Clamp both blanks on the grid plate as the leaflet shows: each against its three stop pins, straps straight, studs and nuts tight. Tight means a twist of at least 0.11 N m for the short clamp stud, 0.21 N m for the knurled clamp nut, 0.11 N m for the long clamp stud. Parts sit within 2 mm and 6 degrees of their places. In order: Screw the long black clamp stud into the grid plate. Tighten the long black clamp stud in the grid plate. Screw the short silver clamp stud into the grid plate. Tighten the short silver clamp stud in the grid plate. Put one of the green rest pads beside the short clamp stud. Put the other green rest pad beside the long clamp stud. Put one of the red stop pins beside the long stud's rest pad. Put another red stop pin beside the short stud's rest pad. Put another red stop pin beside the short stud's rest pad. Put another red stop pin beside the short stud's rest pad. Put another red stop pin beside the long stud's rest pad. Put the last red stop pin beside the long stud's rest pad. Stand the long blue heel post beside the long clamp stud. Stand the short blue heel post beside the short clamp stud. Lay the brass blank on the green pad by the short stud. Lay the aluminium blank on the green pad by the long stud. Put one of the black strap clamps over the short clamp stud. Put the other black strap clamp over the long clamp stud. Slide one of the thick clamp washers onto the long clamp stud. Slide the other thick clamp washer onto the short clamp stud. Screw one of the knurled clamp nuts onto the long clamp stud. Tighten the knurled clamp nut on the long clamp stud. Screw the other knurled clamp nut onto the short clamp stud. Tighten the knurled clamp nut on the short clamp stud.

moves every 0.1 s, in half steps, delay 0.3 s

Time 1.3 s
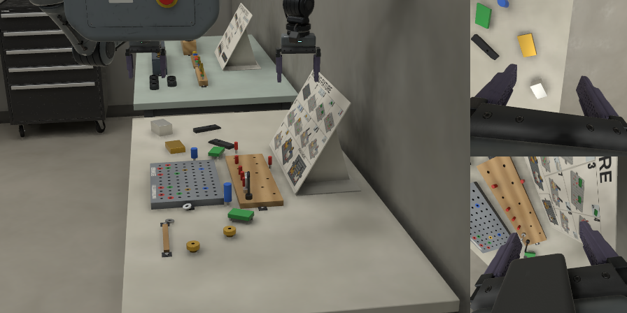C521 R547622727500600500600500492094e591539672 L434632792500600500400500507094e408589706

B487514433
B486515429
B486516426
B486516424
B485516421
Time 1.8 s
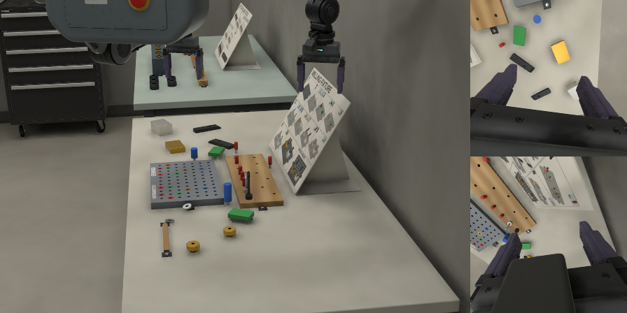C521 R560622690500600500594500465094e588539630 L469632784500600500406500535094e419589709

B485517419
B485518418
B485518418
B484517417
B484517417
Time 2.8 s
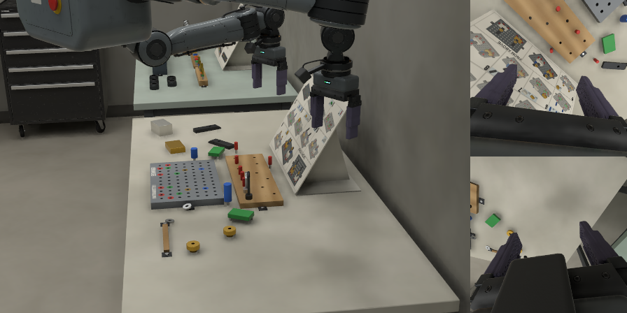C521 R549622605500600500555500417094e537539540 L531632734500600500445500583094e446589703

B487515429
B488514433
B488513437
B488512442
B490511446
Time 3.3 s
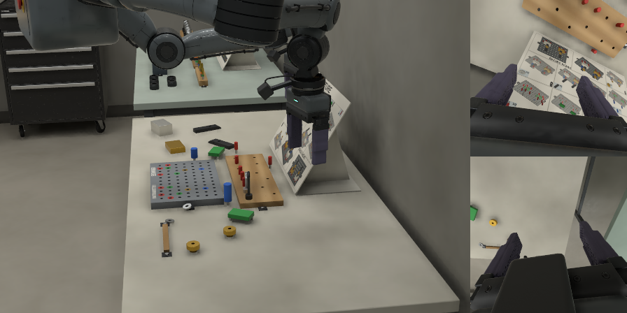C521 R531622576500600500533500406094e498539514 L545632705500600500467500594094e456589695

B491510451
B492509457
B492508463
B494506469
B495505474
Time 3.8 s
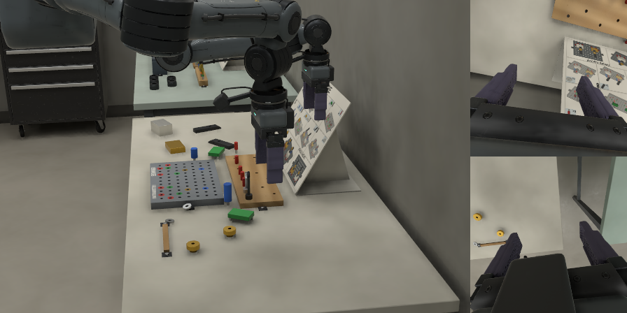C521 R510622555500600500512500401094e466539502 L552632678500600500488500599094e462589688

B496504480
B497502487
B499501494
hold
hold
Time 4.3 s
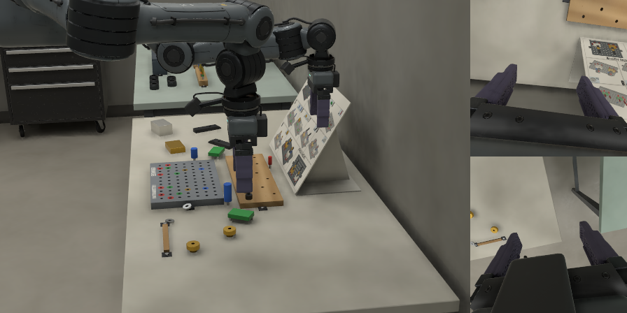C521 R501622549500600500504500400094e451539499 L552632668500600500496500600094e464589685

hold
hold
hold
L478518507500484500500
L454536515500466500460
L432552523500456500460
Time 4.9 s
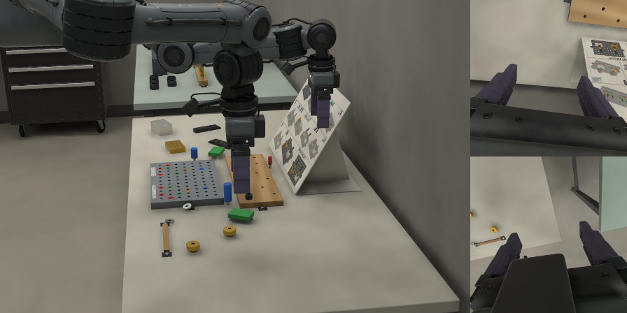C521 R501622549500600500504500400094e451539499 L552632668500600500496500600094e464589685

L426558525500448500460
L423562526500444500500
L421562525500444500500
L421562525499444502460
L422562528499444502467
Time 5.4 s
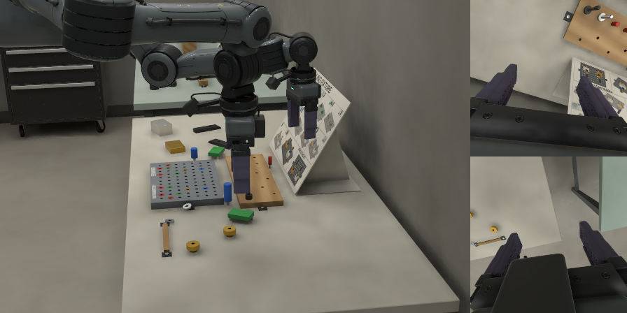C521 R501622549500600500504500400094e451539499 L535645674501600500454500589086e447603690

L423562526502446501500
L426560525502448501500
L438548521500456500500
L456534516500468500500
L478524507500482500500
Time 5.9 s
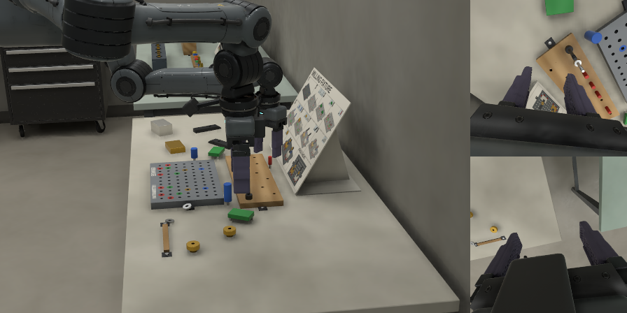C521 R501622549500600500504500400094e451539499 L515661681500600500418500557039e426611696

L494516501
L500508500
hold
hold
hold
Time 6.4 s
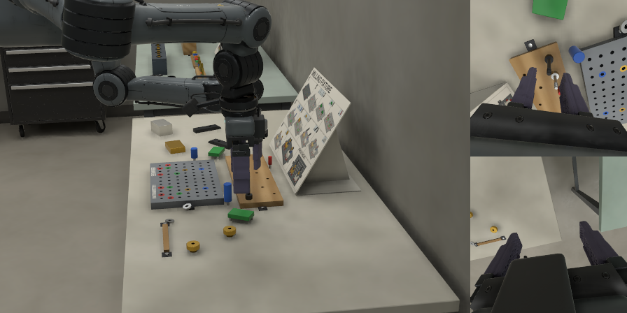C521 R501622549500600500504500400094e451539499 L507669683500600500408500539038e420613695

L500520500
L500540500
L499552497
L500556500
L500558500
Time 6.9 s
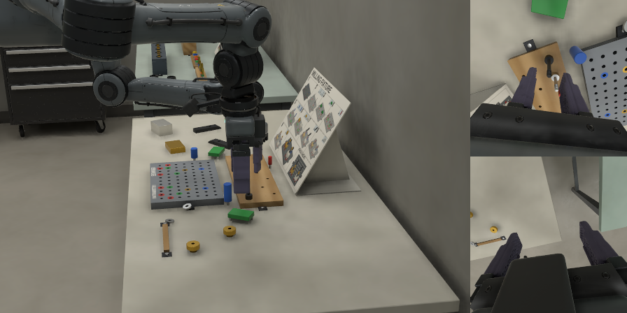C521 R501622549500600500504500400094e451539499 L507673684500600500408500539038e420613693

L500556500
L500548500
L499538502
L498520499
hold
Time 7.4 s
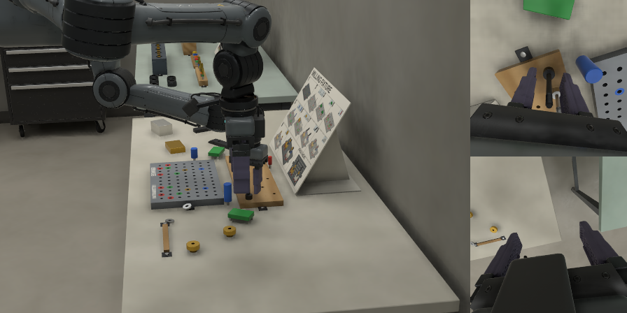C521 R501622549500600500504500400094e451539499 L507690684500600500408500540038e421612687

L500500500
L499500502500500500462
hold
hold
hold
hold
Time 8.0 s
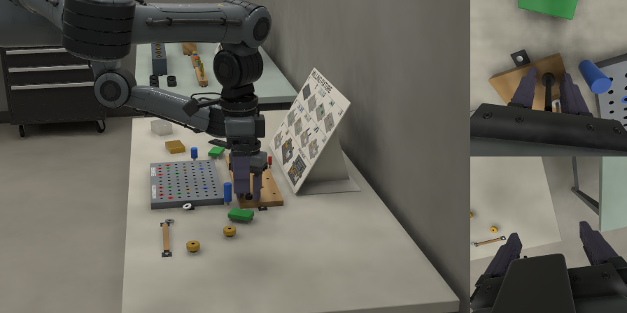C521 R501622549500600500504500400094e451539499 L507691684500600500408500539038e422612686

hold
hold
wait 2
Le496502517
L502500501e494504527
Le494504524
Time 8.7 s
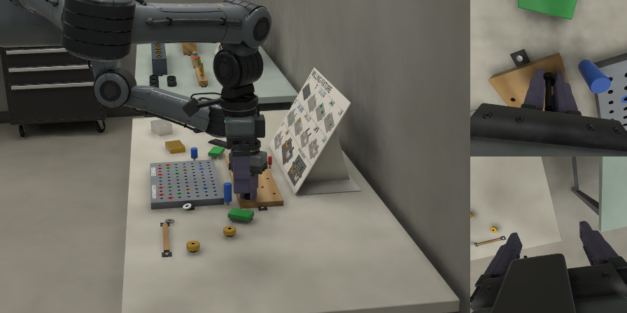C521 R501622549500600500504500400094e451539499 L507691684500600500408500539018e421612686

Le496504521
Le497502522
L500498500
L500476500e494500513
L498448499500498500500
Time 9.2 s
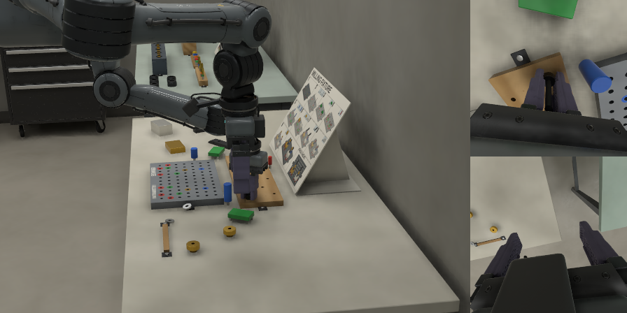C521 R501622549500600500504500400094e451539499 L507691684500600500408500540018e420613693

L488426507500486500500
L473420509499468502500
L454446515499446502500
L442480522502428501500
L434502524502420501500
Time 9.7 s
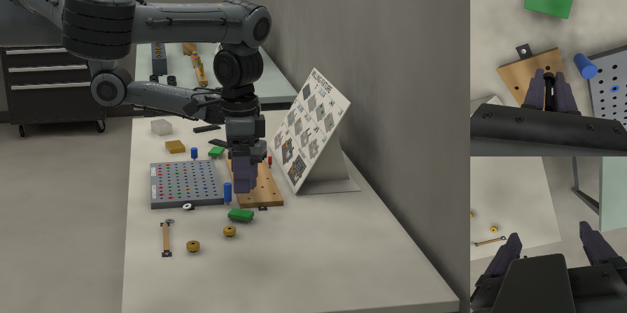C521 R501622549500600500504500400094e451539499 L505678684501600500405501532018e414613694

L434512524500418500500
L434518524500418500500
L434520524500420500500
L434518524502420501500
L434518524502420501500
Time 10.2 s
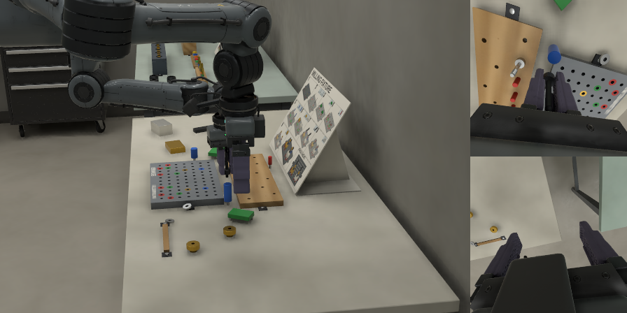C521 R501622549500600500504500400094e451539499 L489675690500600500407500462018e398614696

L436518525500420500500
L437518523500422500500e449488471
L450520518502440501500
L467524514502462501500
L485522505500480500500
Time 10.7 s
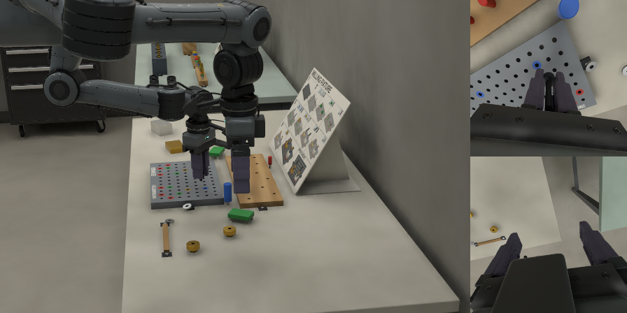C521 R501622549500600500504500400094e451539499 L471680697500600499461500408018e383611691

L496516499
L500508500
hold
hold
hold
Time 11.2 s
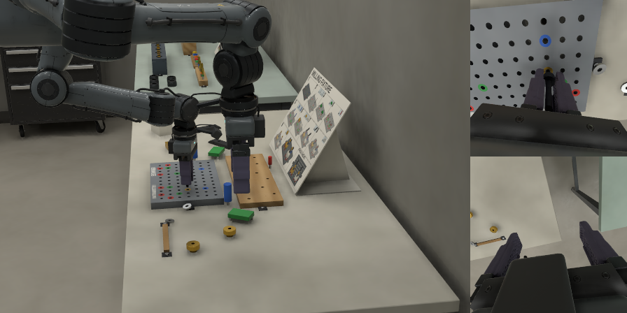C521 R501622549500600500504500400094e451539499 L464686699500600500486500401018e381610685

L502504501
L502508501
L501508498
L500508500
L499508502
L500510500
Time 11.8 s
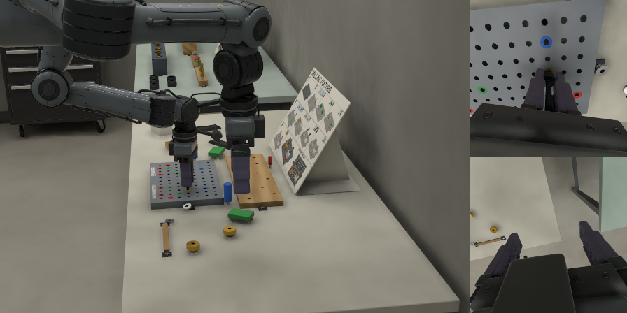C521 R501622549500600500504500400094e451539499 L465687699500600500485500401018e382610684

L500510500
L500508500
hold
hold
L502506501500548500500
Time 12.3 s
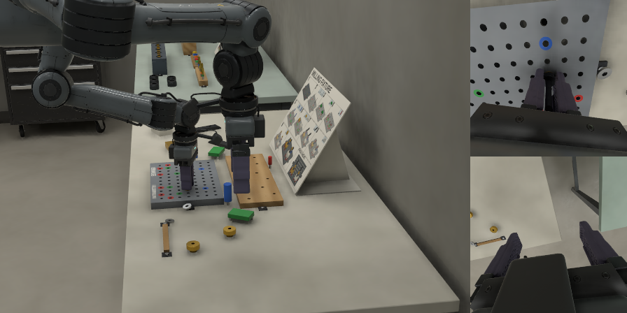C521 R501622549500600500504500400094e451538499 L464689699500600500485500401018e382610682

L502506501500596500500
L502506501500612500500
L502506501501614498500
L500506500501614498500
L500506500502614501500e491500542
L502506501502614501500
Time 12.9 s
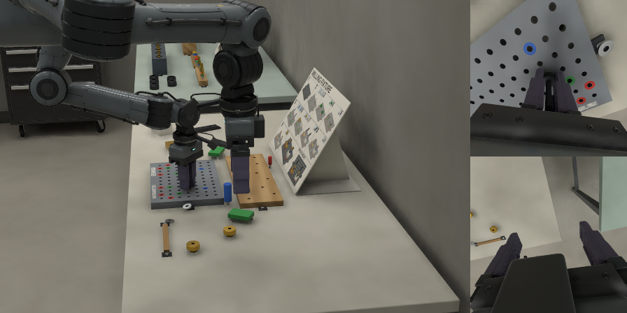C521 R501622549500600500504500400094e451539499 L464689699500600500427500432018e379610688

L502506501500614500500
L502506501500614500500
L500504500501614498500
L502504501501614498500e511502548
L502504501500614500500
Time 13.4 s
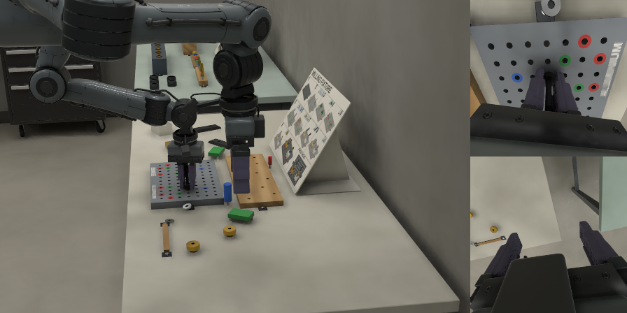C521 R501622549500600500504500400094e451539499 L464689699500600500410500543018e378610697

L502504501500614500500
L502504501501614498500
L502504501501614498500e532494571
L502504501502614501500
L502504501502614501500
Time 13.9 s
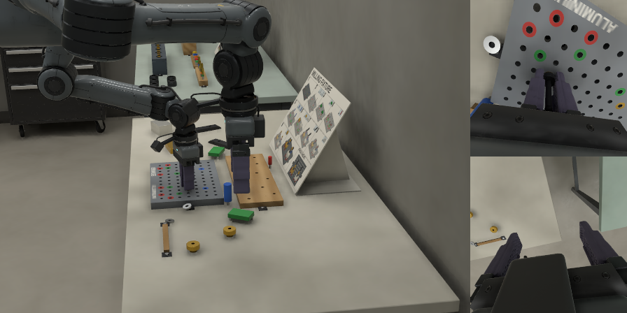C521 R501622549500600500504500400094e451539499 L464689699500600500495500600018e382610709

L502504501501614498500
L503504499501614498500
L503504499500614500500
L503502499500614500500
L503502499501614498500
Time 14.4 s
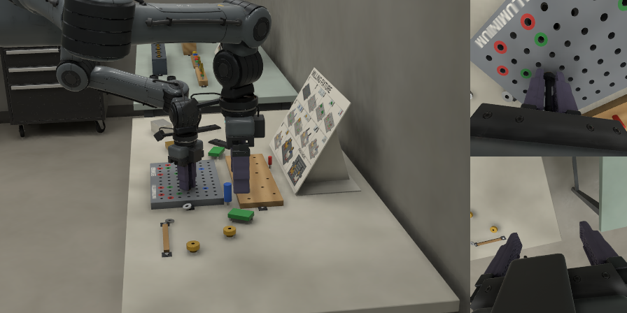C521 R501622549500600500504500400094e451539499 L464689699500600500580500560018e393606729

L503502499501614498500
L502502501500606500500e540474538
L502502501500566500500
hold
hold
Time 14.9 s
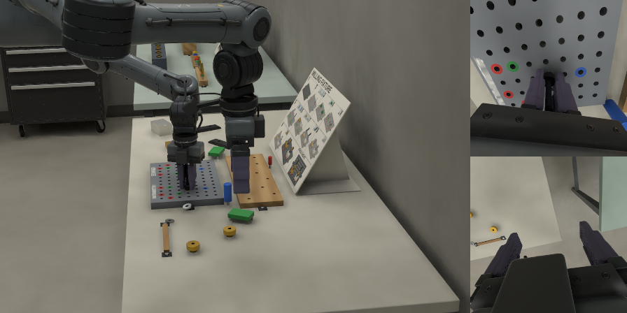C521 R501622549500600500504500400094e451539499 L464689699500600500591500458018e406598745

hold
L500500500
hold
hold
hold
L500500500500500500514
L500500500500500500512
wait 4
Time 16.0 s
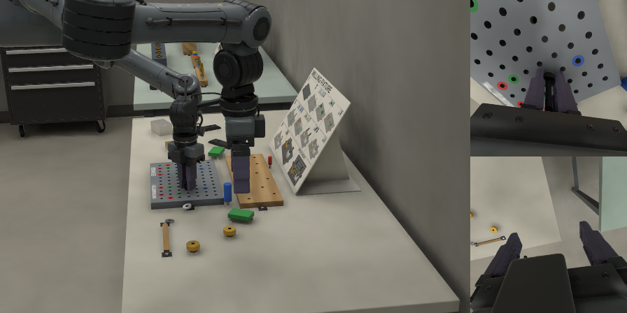C521 R501622549500600500504500400094e451539499 L464689699500600500581500442018e407598746

L500500500500484500500
L500502500500442500500
L500502500500406500500
L499502497500392500500e454528453
L501500498500390500500
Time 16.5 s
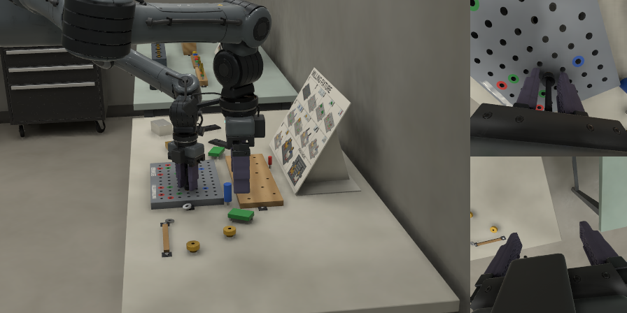C521 R501622549500600500504500400094e451539499 L464689700500600500587500451030e405599744

L500500500500392500500
L502500501501392498500
L500500500500392500500
L498500499500392500500e456520421
L500500500502392501500
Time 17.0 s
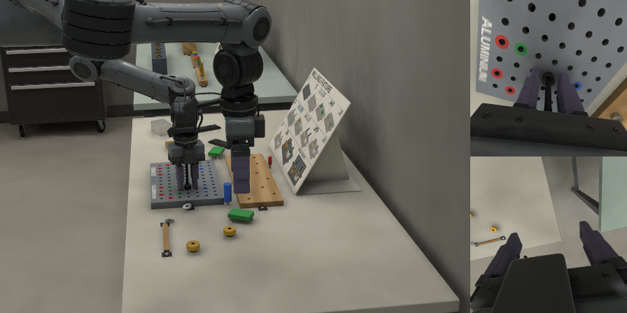C521 R501622549500600500504500400094e451538499 L465690699500600500587500550030e393606729

L500500500502392501500
L502500501501394498500
L502500501501394498500
L500500500501392498500
L501498498501392498500
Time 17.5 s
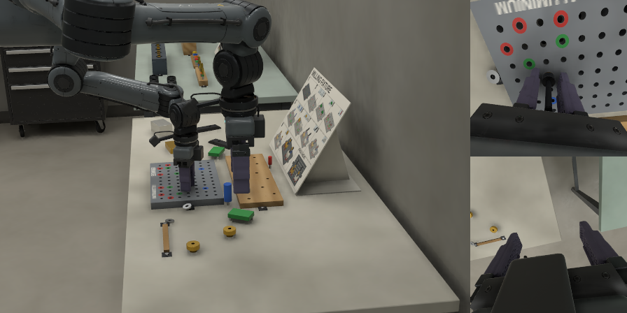C521 R501622549500600500504500400094e451539499 L464690699500600500500500600030e382610709

L502498501500394500500
L500500500500392500500
L500500500503392499500
L500500500503394499500
L502500501501394498500
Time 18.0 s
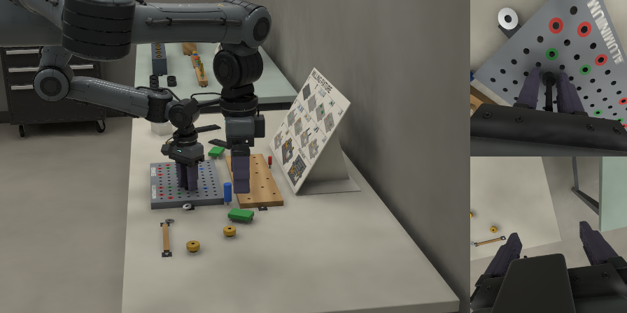C521 R501622549500600500504500400094e451539499 L465689700500600499413500550030e378610697

L501500498500394500500e504500476
L500500500500392500500
L502498501501392498500
L501500498500392500500
L500500500500410500470
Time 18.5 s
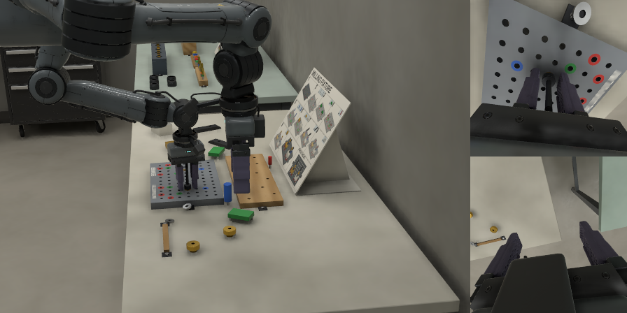C521 R501622549500600500504500400094e451538499 L464690700500600500419500442030e378610689

L500500500502454501500
L499500502502488501500
hold
hold
hold
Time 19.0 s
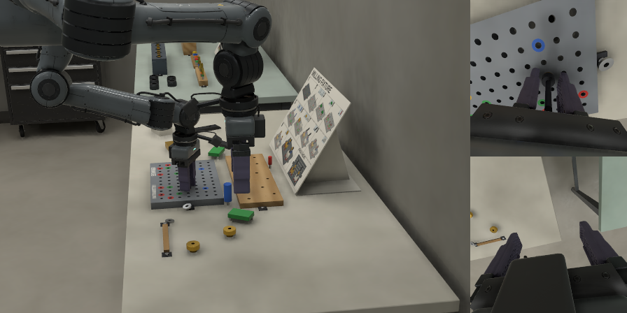C521 R501622549500600500504500400094e451538499 L464689699500600500469500405030e381610684

L502500501500518500500
L502500501500560500500
L502500501500594500500
L502500501500608500500e482500538
L502500501500610500500
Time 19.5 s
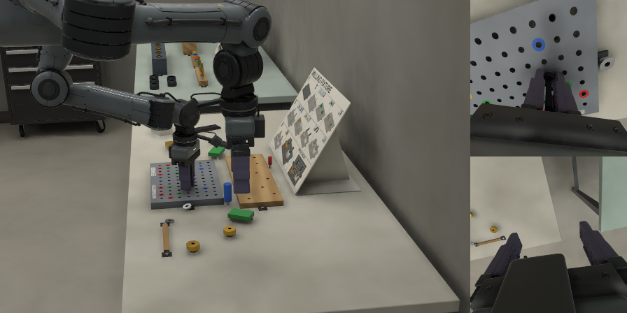C521 R501622549500600500504500400094e451538499 L464689699500600500458500409018e380610685

L502500501500610500500
L502500501500612500500
L502500501500610500500
L502500501500610500500
L502500501501612498500
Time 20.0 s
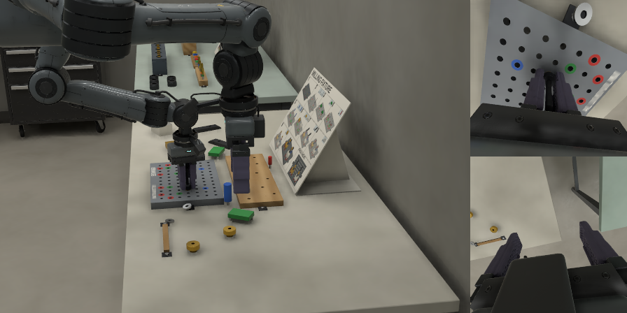C521 R501622549500600500504500400094e451539499 L464689699500600500401500488018e377610694

L502500501501610498500e512500544
L502500501500610500500
L500500500500610500500
L500500500500610500500
L502500501500610500500
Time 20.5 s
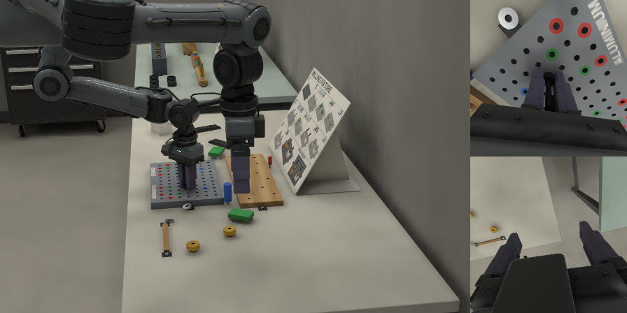C521 R501622549500600500504500400094e451539499 L464690699500600500440500580018e380610703

L502500501501610498500e534494572
L502500501501610498500
L502500501500612500500
L502500501500612500500
L502500501501610498500
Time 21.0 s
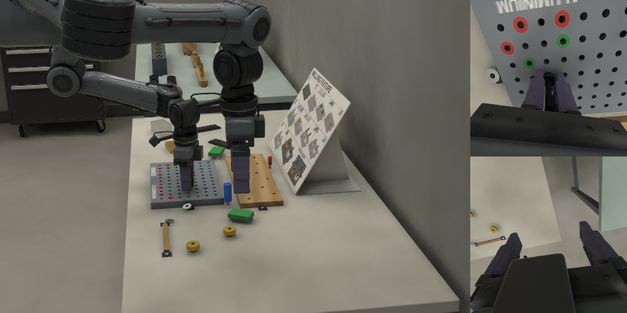C521 R501622549500600500504500400094e451539499 L464690699500600500539500592018e387609719

L502500501501610498500
L502500501500610500500
L502500501500610500500
L502500501501610498500
L502500501501592498500
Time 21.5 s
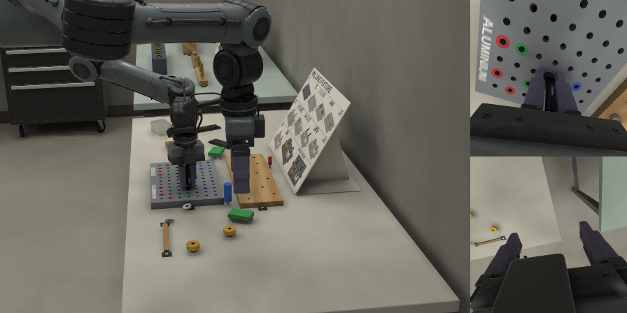C521 R501622549500600500504500400094e451539499 L464690699500600500599500512018e401602739

L502500501500550500500
hold
hold
L502500501500502500514
L502500501500502500512
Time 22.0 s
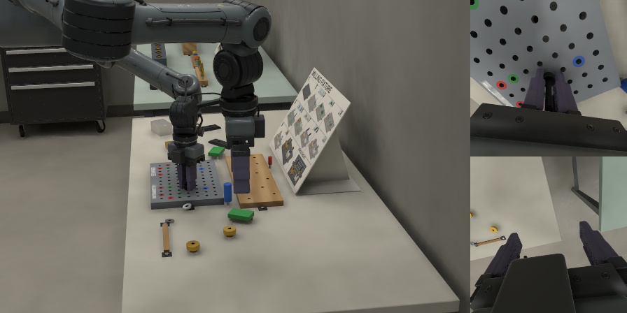C521 R501622549500600500504500400094e451539499 L464690699500600500582500442018e408597746

hold
hold
hold
hold
L498500499500496500500
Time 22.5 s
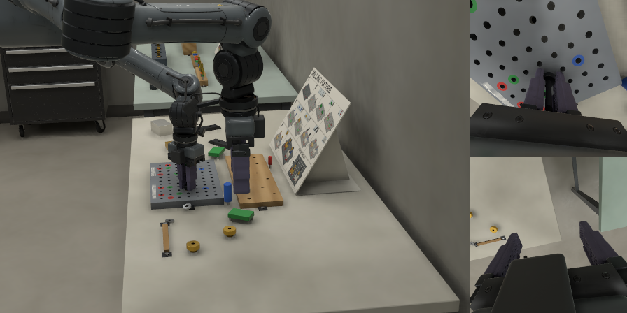C521 R501622549500600500504500400094e451539499 L464690699500600500581500441026e408597746

L498500499500462500500e479512484
L501500498500418500500
L498502499500396500500
L500500500500392500500
L499500502500392500500e452528442
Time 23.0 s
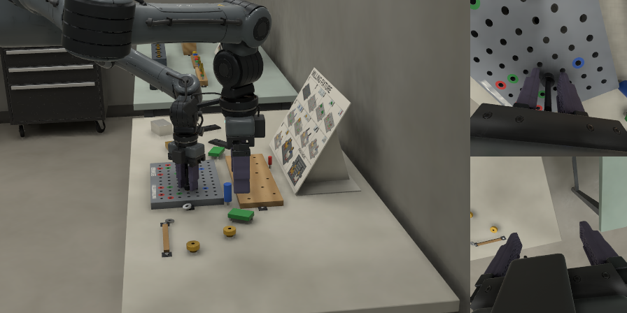C521 R501622549500600500504500400094e451539499 L465690699500600500595500469030e404600743

L500500500502392501500
L498502499502392501500
L501500498501392498500
L500500500501392498500
L500500500500392500500
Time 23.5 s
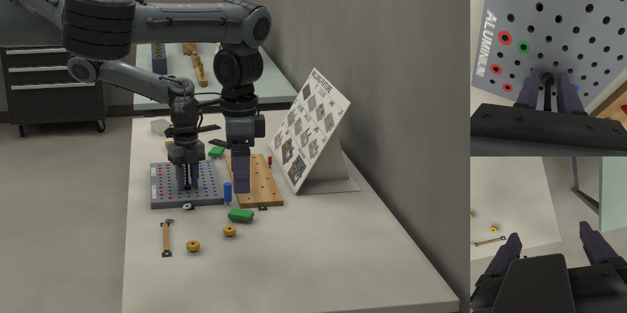C521 R501622549500600500504500400094e451539499 L465690699500600500574500567030e392607727

L500500500500394500500
L500500500501394498500
L502498501503392499500
L502498501500392500500
L501500498500394500500
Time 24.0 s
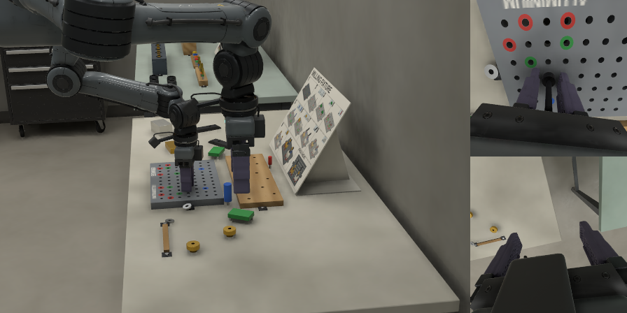C521 R501622549500600500504500400094e451539499 L464690699500600500480500598030e382610708

L500500500501394498500
L500500500501392498500
L500500500500392500500
L503500499500394500500
L502500501503394499500
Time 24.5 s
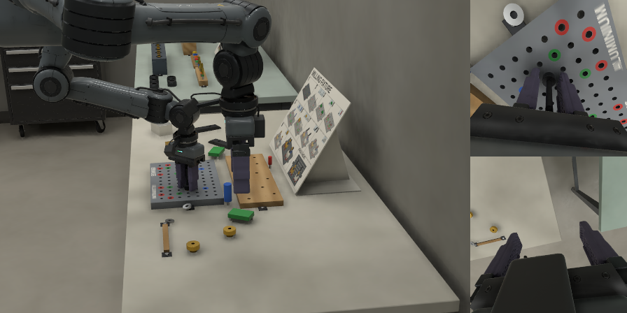C521 R501622549500600500504500400094e451539499 L464690699500600500409500541030e377610696

L502500501503392499500
L500500500500392500500e507500478
L500500500500392500500
L499500502502396501470
L501500498500430500500
